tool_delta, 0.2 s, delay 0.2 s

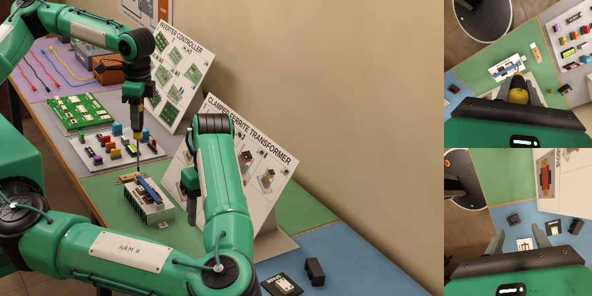R 8 741 1020, -1 100 1, 86 1 50, 60. L -182 687 1346, -1 100 -1, 14 1 99, 31. Camera 922, 3 49 87, 100 -6 0

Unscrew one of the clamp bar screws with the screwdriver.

R500500500 L498502507500500436469
